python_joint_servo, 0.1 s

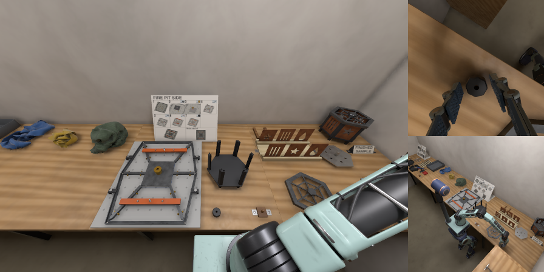R joints 69 51 -8 76 7 53 -124, 203 -579 880, 0 -1 -100, -72 69 -1, 52. Torso joints 370. Base. Camera 3 135 1512, 73 0 -69, 0 -100 0
arm.servo_j([1.198, 0.897, -0.134, 1.327, 0.130, 0.917, -2.165])
arm.gripper.move(0.052)
torso.move(0.370)
base.move(0.000, 0.000, 0.000)

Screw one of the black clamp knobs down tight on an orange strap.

arm.gripper.move(0.012)
